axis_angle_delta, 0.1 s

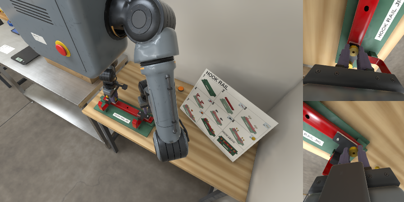R 148 -161 95, 0 0 -100, 74 -67 0, 24. L 135 76 68, 0 0 -100, -99 -12 0, 23. Base. Camera -300 -445 917, 51 30 -81, 50 -87 -1

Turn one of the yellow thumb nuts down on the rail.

right position: -1.3 -0.2 -0.5; rotation: 0.00 0.00 1.00 2.0; gripper: 0.0
left position: 0.1 0.0 0.0; rotation: 0.00 0.00 -1.00 26.0; gripper: 0.0
